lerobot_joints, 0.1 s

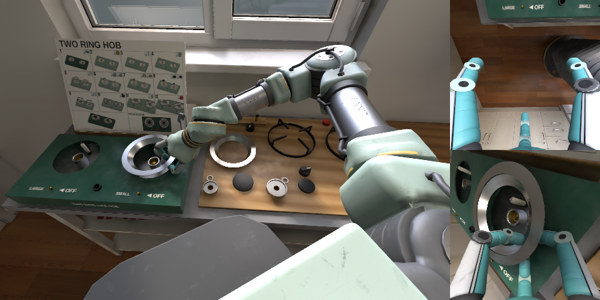R joints 93 35 -111 117 -138 48 33, 514 -35 74, 38 48 -79, -47 -63 -61, 0, tips 0 -9 131, 5 2 131, -5 2 131. L joints 125 64 -104 106 -117 129 -93, 419 370 286, 0 0 -100, 0 -100 0, 142, tips 0 82 147, 71 -41 147, -71 -41 147. Torso joints 306. Base. Head -25 49. Camera 96 -32 558, 59 -28 -75, -43 -90 0
{"right_j1.pos": 92.7, "right_j2.pos": 35.4, "right_j3.pos": -111.2, "right_j4.pos": 116.7, "right_j5.pos": -138.0, "right_j6.pos": 48.0, "right_j7.pos": 33.1, "right_grip.pos": 0, "right_thumb_x.pos": 0.0, "right_thumb_y.pos": -9.2, "right_thumb_z.pos": 130.9, "right_index_x.pos": 5.4, "right_index_y.pos": 2.5, "right_index_z.pos": 130.6, "right_middle_x.pos": -5.2, "right_middle_y.pos": 2.2, "right_middle_z.pos": 130.9, "left_j1.pos": 125.0, "left_j2.pos": 63.8, "left_j3.pos": -103.7, "left_j4.pos": 106.2, "left_j5.pos": -116.7, "left_j6.pos": 129.0, "left_j7.pos": -93.5, "left_grip.pos": 100, "left_thumb_x.pos": 0.0, "left_thumb_y.pos": 82.0, "left_thumb_z.pos": 146.6, "left_index_x.pos": 71.1, "left_index_y.pos": -41.0, "left_index_z.pos": 146.5, "left_middle_x.pos": -71.1, "left_middle_y.pos": -41.0, "left_middle_z.pos": 146.5, "t1.pos": 306.0, "forward.pos": 0.0, "left.pos": 0.0, "turn_left.pos": 0.0, "pan.pos": -25.4, "tilt.pos": 48.6}

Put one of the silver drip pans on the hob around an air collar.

{"right_j1.pos": 93.7, "right_j2.pos": 34.2, "right_j3.pos": -112.1, "right_j4.pos": 115.1, "right_j5.pos": -133.8, "right_j6.pos": 48.2, "right_j7.pos": 30.9, "right_grip.pos": 10, "right_thumb_x.pos": 0.0, "right_thumb_y.pos": 6.7, "right_thumb_z.pos": 118.2, "right_index_x.pos": -16.6, "right_index_y.pos": -9.2, "right_index_z.pos": 108.1, "right_middle_x.pos": 17.5, "right_middle_y.pos": -9.4, "right_middle_z.pos": 107.3, "left_j1.pos": 125.0, "left_j2.pos": 63.8, "left_j3.pos": -103.7, "left_j4.pos": 106.2, "left_j5.pos": -116.7, "left_j6.pos": 129.0, "left_j7.pos": -93.5, "left_grip.pos": 100, "left_thumb_x.pos": 0.0, "left_thumb_y.pos": 82.0, "left_thumb_z.pos": 146.6, "left_index_x.pos": 71.1, "left_index_y.pos": -41.0, "left_index_z.pos": 146.5, "left_middle_x.pos": -71.1, "left_middle_y.pos": -41.0, "left_middle_z.pos": 146.5, "t1.pos": 306.1, "forward.pos": -0.1, "left.pos": -0.1, "turn_left.pos": 0.0, "pan.pos": -25.4, "tilt.pos": 48.6}
